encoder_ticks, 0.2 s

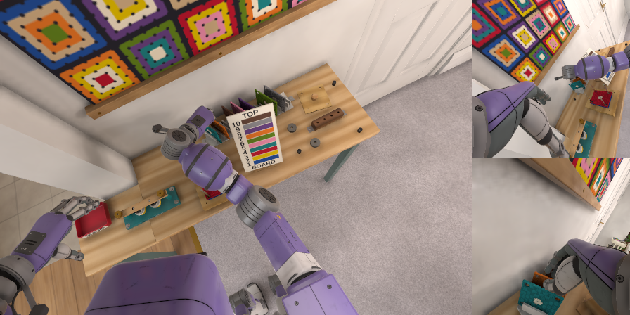R joints 83 -1 -32 60 -22 -92 89, 716 -134 158, 37 -4 -93, 42 -88 20, 11, tips 15 34 124, 24 60 126, 6 60 126, -10 40 66. L joints 107 60 -34 123 -92 94 -159, 441 197 407, 17 0 -98, -81 58 -14, 96, tips 15 12 123, 21 -106 124, 4 -106 125, -13 -107 122. Torso joints 426. Base. Camera 229 -174 926, 37 -1 -93, -42 -89 -16
2997,2035,1679,2730,1803,999,3061,11,15,34,124,24,60,126,6,60,126,-10,40,66,3265,2735,1659,3445,1004,3113,244,96,15,12,123,21,-106,124,4,-106,125,-13,-107,122,426,0,0,2048

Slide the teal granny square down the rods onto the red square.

3008,2038,1670,2683,1842,1018,3126,11,15,34,124,24,60,126,6,60,126,-10,40,66,3265,2735,1659,3445,1003,3112,244,96,15,12,123,21,-106,124,4,-106,125,-13,-107,122,426,0,0,2048
